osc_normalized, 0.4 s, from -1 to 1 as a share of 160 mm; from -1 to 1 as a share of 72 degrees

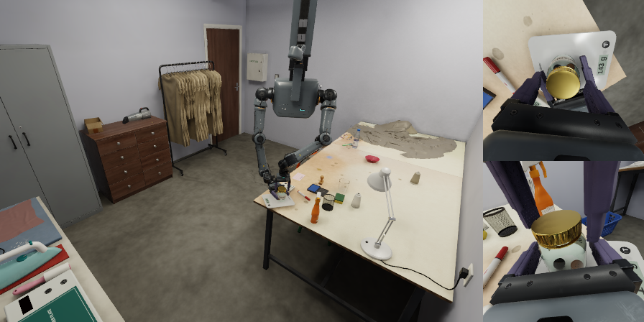R 405 -25 62, 76 62 -21, 63 -78 0, 94. L 397 -32 119, 0 0 -100, 13 -99 0, 82. Base. Camera 1926 -64 1125, -87 -16 -46, -18 98 1

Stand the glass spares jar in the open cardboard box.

[0.006, 0.003, 0.004, -0.029, 0.040, 0.000, -1.00, 0.016, 0.075, 0.297, -0.002, -0.015, 0.038, -0.75, 0.000, 0.000, 0.000]
